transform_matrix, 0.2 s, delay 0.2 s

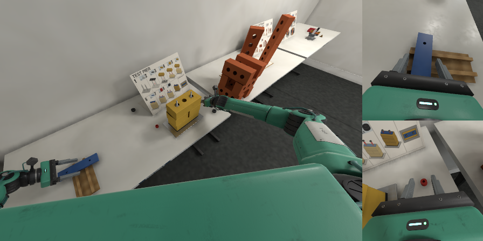R 779 -260 48, 77 35 -54, 42 -91 0, 45. L 381 518 33, 37 -71 -60, -89 -46 0, 73. Base. Camera 127 -8 691, 59 -8 -80, -13 -99 0
right matrix: 0.490 0.415 0.767 0.779 0.222 -0.910 0.351 -0.260 0.843 -0.002 -0.538 0.048; gripper: 0.045
left matrix: 0.276 -0.887 0.371 0.381 -0.534 -0.462 -0.708 0.518 0.799 -0.003 -0.601 0.033; gripper: 0.073
base: 0.000 0.000 0.000

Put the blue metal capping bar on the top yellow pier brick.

right matrix: 0.489 0.415 0.767 0.779 0.222 -0.910 0.351 -0.260 0.843 -0.002 -0.537 0.048
left matrix: 0.277 -0.886 0.371 0.381 -0.534 -0.463 -0.708 0.517 0.799 -0.001 -0.601 0.030
